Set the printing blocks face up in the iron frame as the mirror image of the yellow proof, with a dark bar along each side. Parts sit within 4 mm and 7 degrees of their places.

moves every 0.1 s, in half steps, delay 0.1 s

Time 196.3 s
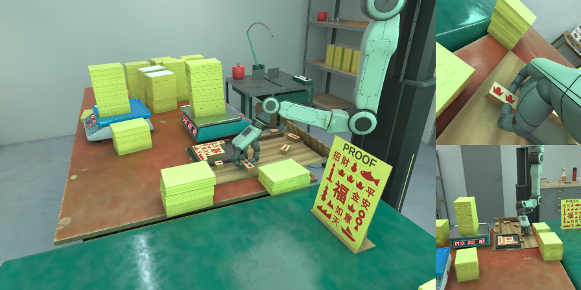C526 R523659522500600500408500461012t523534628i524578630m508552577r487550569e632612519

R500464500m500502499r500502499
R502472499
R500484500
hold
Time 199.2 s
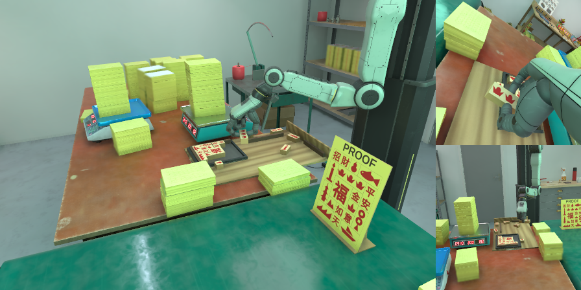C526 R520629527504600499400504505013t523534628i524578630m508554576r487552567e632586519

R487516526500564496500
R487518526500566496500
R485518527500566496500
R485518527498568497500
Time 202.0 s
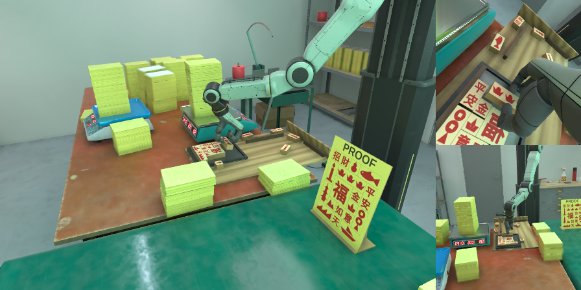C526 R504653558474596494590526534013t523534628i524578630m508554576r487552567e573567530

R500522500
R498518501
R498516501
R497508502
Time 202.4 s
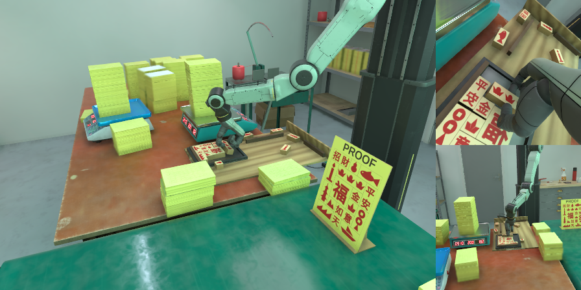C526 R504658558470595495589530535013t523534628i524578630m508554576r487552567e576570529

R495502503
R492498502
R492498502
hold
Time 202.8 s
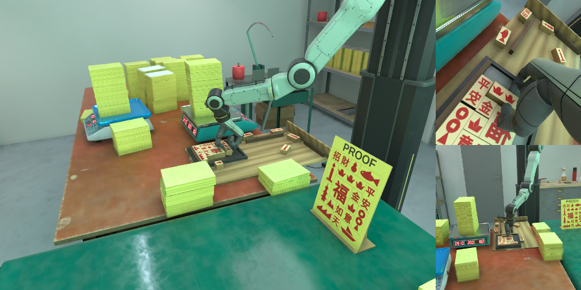C526 R503658558470595495589530535013t523534628i524578630m508554576r487552567e574568530

R499500503t500506498i501491496
Rt500502499i500497499
Rt500499500i501500500
Ri500501500
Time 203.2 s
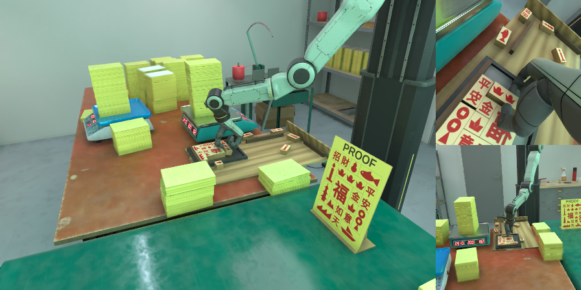C526 R503658558470595495589530535013t523534628i523578630m508554576r487552567e574568530

Rt500499500
Rt500499500i500501500
Rt500497500i500502500
hold
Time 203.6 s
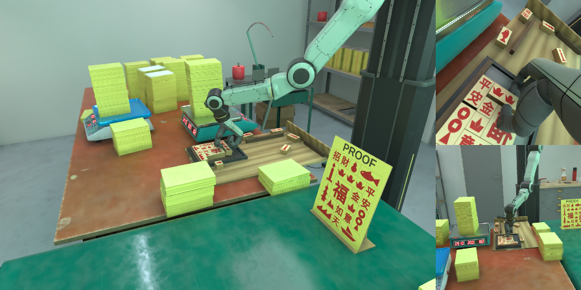C526 R503658558470595495589530535016t523532629i523580631m508554576r487552567e574568530

Rt500499500m500499505r500498504
R500496500m500498509r500497508
R500490500m500498509r500497508
R500478500m500500507r500499507
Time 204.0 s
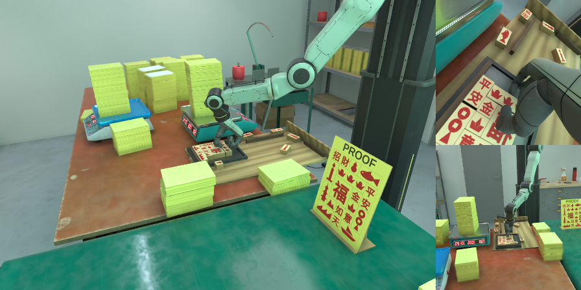C526 R503657558470595495589530535017t523531629i523581631m508553583r487549573e574568530

R502472499m500500505r500499505
R502480499
hold
hold
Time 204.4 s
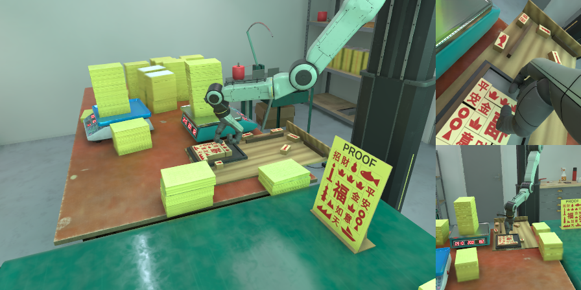C526 R503653558470595495589530535017t523531629i523581631m508552589r487548579e576569530

hold
R507492512500472496500t499499500i499502500
R514482524501442493500t500495500i499505500
R517482530501430493500t499492501i499508500
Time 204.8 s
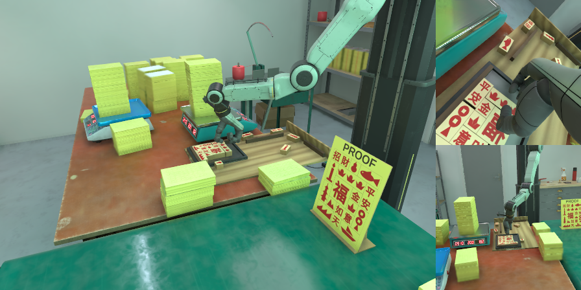C526 R504652560473596490583528549018t522530628i523583631m508552589r487548579e577570530

R518486529500430491500t496490507i498510506
R517488527501430490500t495490512i497509510
R515488526503428494500t498492512i498505510
R515490526505428493500t499495507i499504507
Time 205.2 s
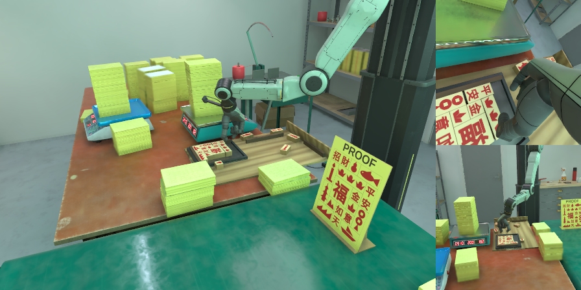C526 R508648566488597480547523585037t518517638i520595639m508552589r487548579e586575529

R516490525505428493500
R516490525506430494500t500500501
R518494524507430496500t501500500
R517496522509430495500
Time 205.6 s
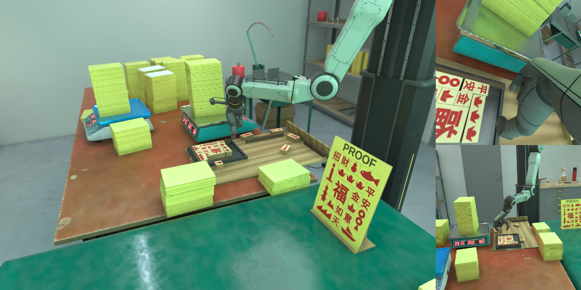C526 R512646572504598482496518598042t518515643i519598644m508552589r487548579e596580529

R517496522509432495500
R516498521508434498500
R517500522507436501500
R518500520507440501500
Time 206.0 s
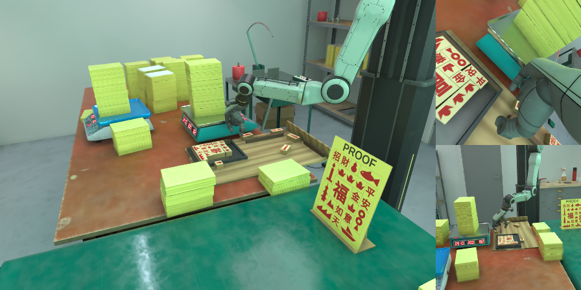C526 R516646577514599493448514584042t519514643i519598644m508552589r487548579e607583528

R517500518507444501500
R517502518507446501500
R514502517508448502500
R516504516506448503500
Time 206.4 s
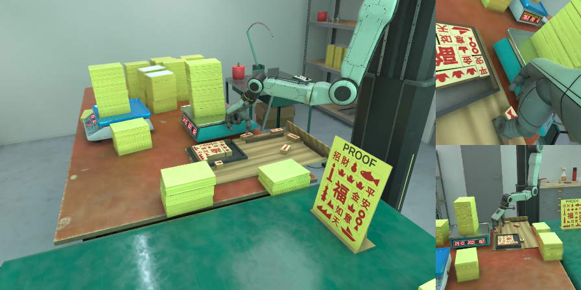C526 R520646582514599505417509555042t519514643i519598644m508552589r487548579e615585527

R517504518505448502500
R517504518505450502500
R516506516505452504500
R516506516505452504500
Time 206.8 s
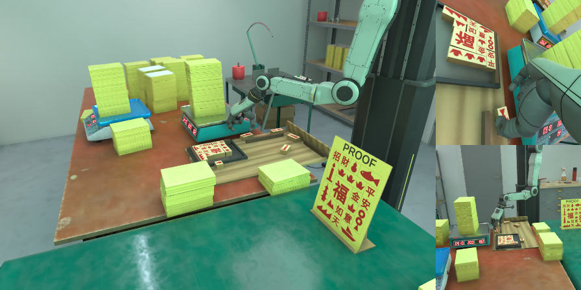C526 R523647586509599514402506519042t519514643i519598644m508552589r487548579e619585527

R517506518505450504500
R515506519505450504500
R517508518502450503500
R518510520502448503500
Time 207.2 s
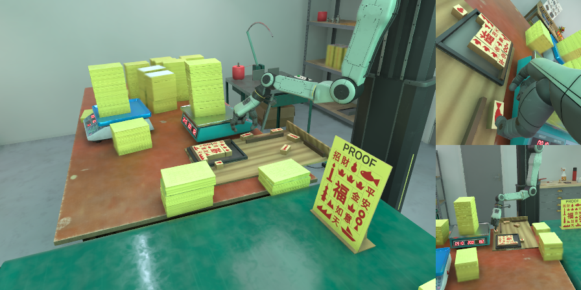C526 R527648590499598519402502481042t519514643i519598644m508552589r487548579e619585530

R516510521503452505500
R511508515502466503500
R507506508501480502500
R504502503500492500500
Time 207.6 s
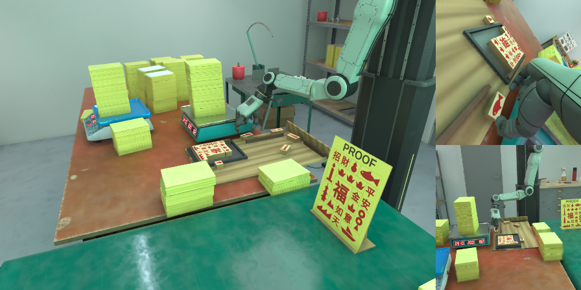C526 R529650594489598519412500452042t519514643i519598644m508552589r487548579e616584537

R502500499
hold
hold
R500518500
R502534499499500498500
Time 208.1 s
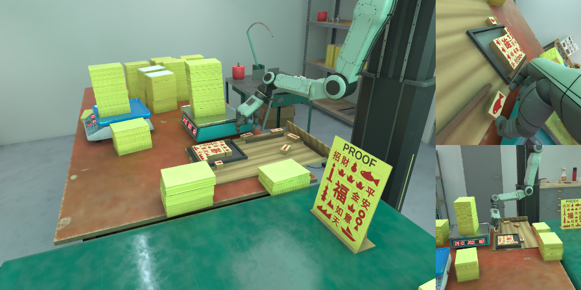C526 R529650594489598518413500450042t519514643i519598644m508552589r487548579e615583538

R502536499
R500528500
R500520500
R500512500
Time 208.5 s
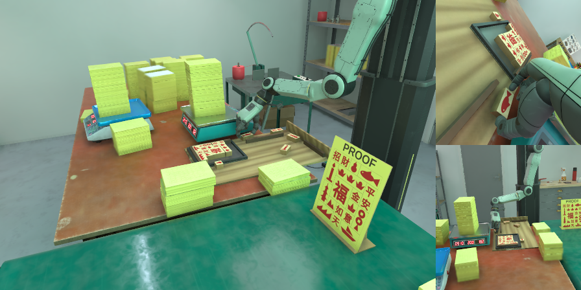C526 R530657594490598518413500450042t519514643i519598644m508552589r487548579e614583539

R500506500
hold
hold
Rt500502497i500498497
Rt501505491i501495492
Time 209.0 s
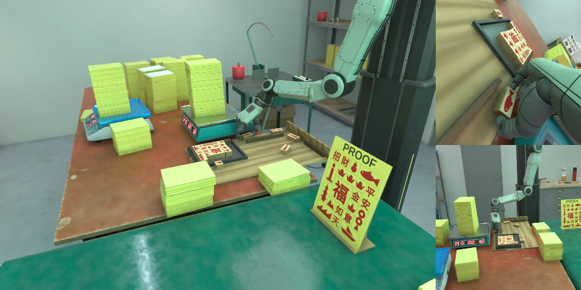C526 R530659594490598518413500450042t519514643i519598644m508552589r487548579e614583540

Ri501496492
Rt501504493i501497494
Rt500504503i500496502m500500499r500500499
Rt500508504i501490503m500500496r500500497
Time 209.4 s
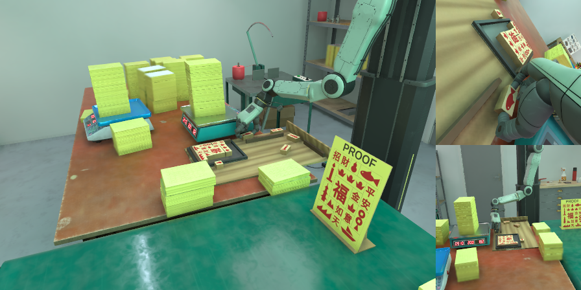C526 R530659594490598518413500450035t521519634i520594635m508552589r487548579e614583540

Rt500513502i501485501r500500496
Rt501514499i502486498m500500496r500500496
Rt501515496i502486495m500500496r500500497
Rm500500496r500500497
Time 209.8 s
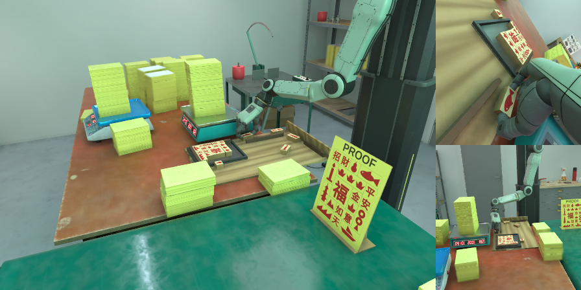C526 R530659594490598518413500450034t520520639i520592640m508552584r487548575e614583540

Rm500500496r500501497
R500498500m500500496r500501497
R500492500t501514497i502486497m500500496r500501497
R500484500
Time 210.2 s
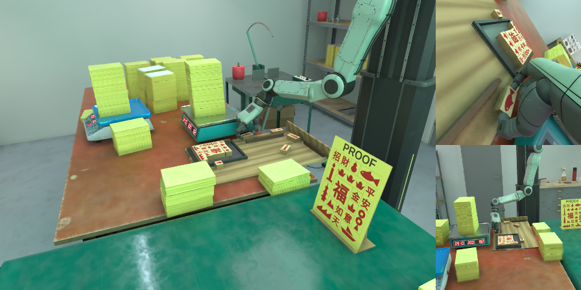C526 R530659594490598518413500450034t520520637i520593638m508552579r487549571e614583540

R500472500m500501498r500501498
R499460498500502500500
R493454492500516500500
R486456483499532503500m500501499r500502499
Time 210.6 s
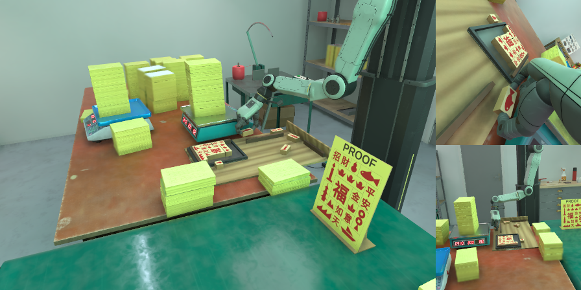C526 R529652594490598518412500452034t520520637i520593638m508553576r487550569e615583538

R480476477500544504500
R477494476500550504500
R477502476498550505500
R478504478500546504500
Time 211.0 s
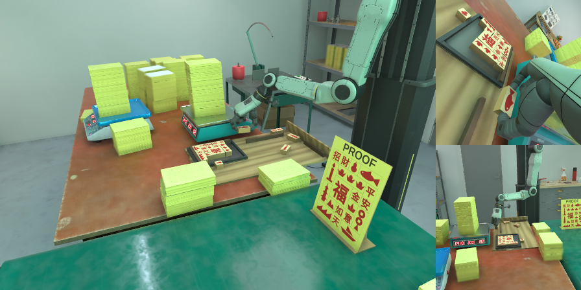C526 R525647589494598520401497485035t520520637i520593638m508554576r487552568e620585530

R482504480500544504500
R482502480501542506500
R482502480503538505500
R482502480502536503500
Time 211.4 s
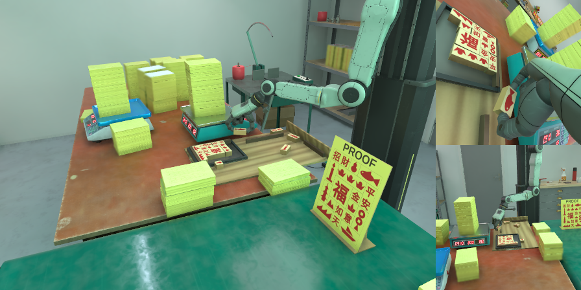C526 R521648585498598522402494518035t520520637i520593638m508554576r487552568e624586524

R483502482502538503500
R483502482502538503500
R483502482502538503500
R483500482502538503500
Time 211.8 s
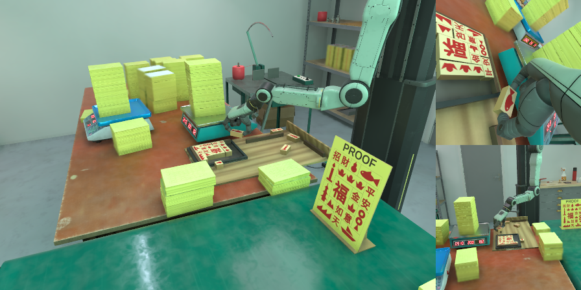C526 R517648581502597523411491545035t520520637i520593638m508554576r487552568e623586523

R483502482502538503500
R480502481502540503500
R478502480502544503500
R477502479504548503500
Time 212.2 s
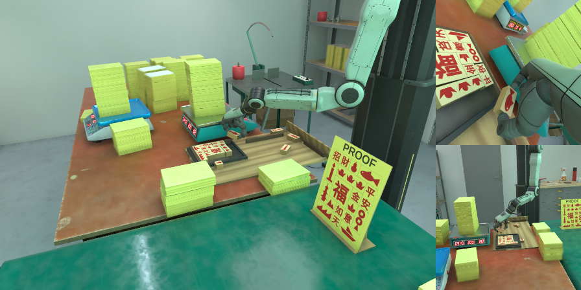C526 R513649577507597523429488570035t520520637i520593638m508554576r487552568e618586523

R477502476504550503500
R478502478504548503500
R481502483503536501500
R487500489502524499500
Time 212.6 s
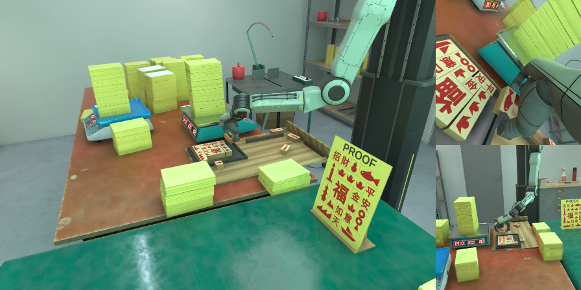C526 R509649572513597523459484590035t520520637i520593638m508554576r487552568e604583523

R495500496500512500500
hold
hold
hold
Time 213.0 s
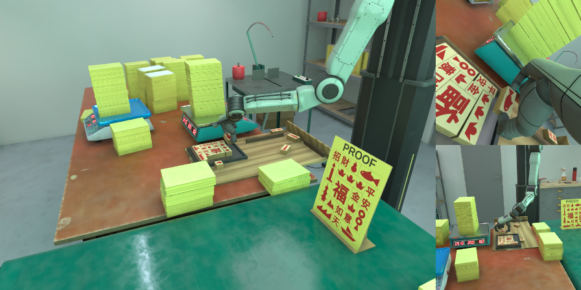C526 R508650571514596522466484593035t520520637i520593638m508554576r487552568e598581522

R503512501491502508500
R504524503481504515500
R504526503486502512500t503514497
R501520502
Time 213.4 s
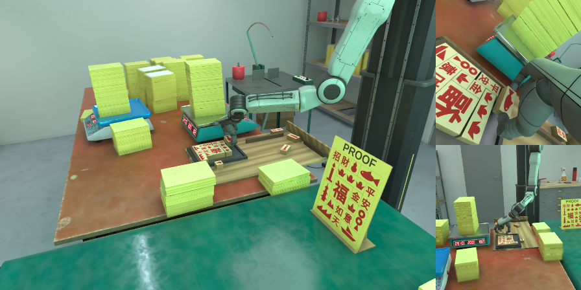C526 R508653571508599514469489594035t520520637i520593638m508554576r487552568e600581523

R501516497
R499512498
R496508500
R490502503
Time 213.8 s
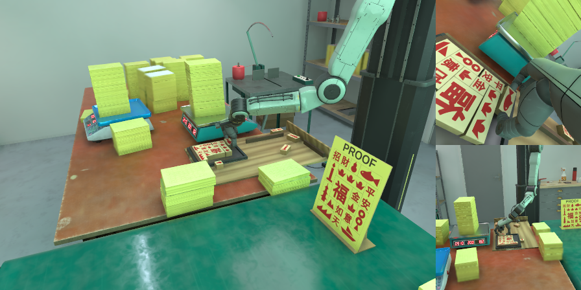C526 R508656571507599513469490594035t522520637i520592638m508554576r487552568e600581523

R489500504
R489502504
hold
R497504499t501511498i501490498
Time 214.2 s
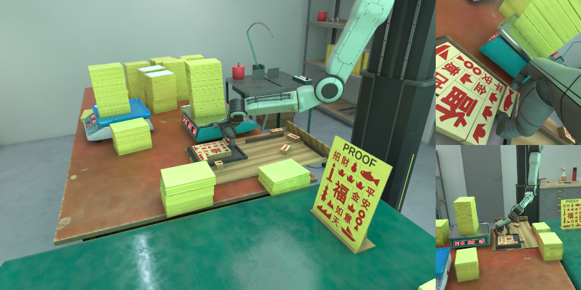C526 R506656571507599513469489594035t520519637i520592638m508554576r487552568e598581524

Rt501504500i500497500
Rt501500501i500500501
Rt501499502i500500502
Ri500501503
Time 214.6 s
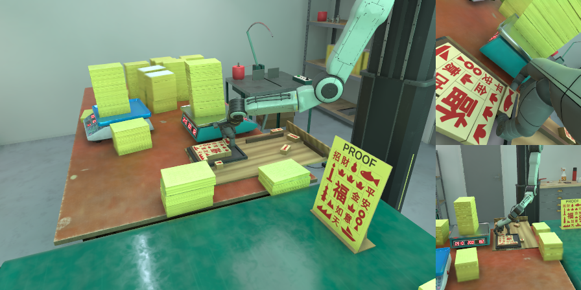C526 R506656571507599514469489594037t520518638i520593638m508554576r487552568e598581524

R500504500t500500503i500501504
Rt500498506i500503507
Rt500498506i500502507
Rt500500504i500506507
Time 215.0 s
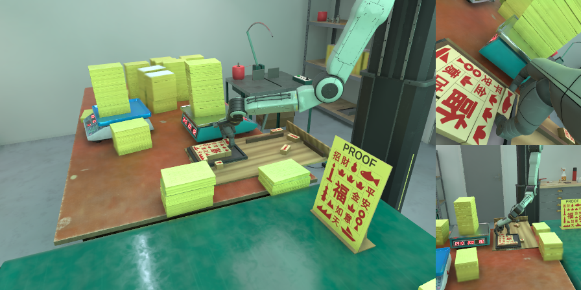C526 R505655571506599514469488594040t520515643i520592644m508554576r487552568e598581524

Ri500507505
Ri501508503
R505516502t500499500
R501506502i501503500m500500501r500499501
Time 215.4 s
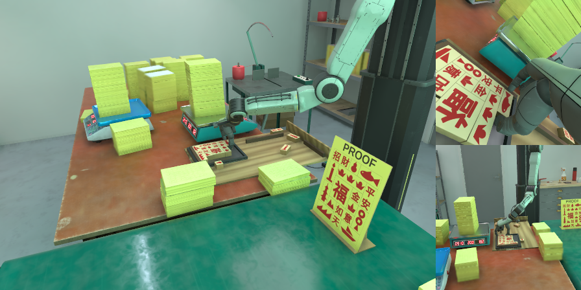C526 R505655571506599515469488594041t520516646i519598649m508554576r487552568e598581524

R503502501i501503499
R503494501
R501478502i500501499
R498464501t500499500i500499499m500499503r500500502
